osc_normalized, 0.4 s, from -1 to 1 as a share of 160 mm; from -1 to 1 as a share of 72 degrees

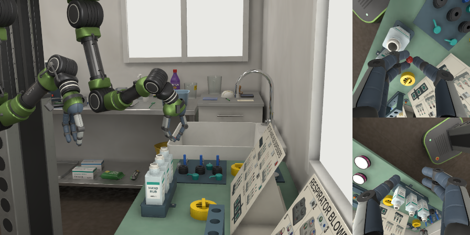R 391 -195 283, 0 0 -100, -91 42 0, 41, tips 0 -30 145, 12 29 147, -12 28 146. L 539 187 215, 0 1 -100, 62 78 1, 4, tips 0 11 145, 12 -12 147, -12 -8 146. Base. Camera 1266 -1051 592, -49 85 -20, 87 50 -2

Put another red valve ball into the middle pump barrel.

[0.001, -0.004, -0.001, 0.000, 0.000, 0.000, 0.34, 0.000, 0.000, 0.000, 0.000, 0.000, 0.000, 0.000, 0.000, 0.000, 0.068, -0.545, -0.015, 0.000, 0.000, 0.000, 1.00, 0.000, 0.000, 0.000, 0.000, 0.000, 0.000, 0.000, 0.000, 0.000, 0.000, 0.000, 0.000]
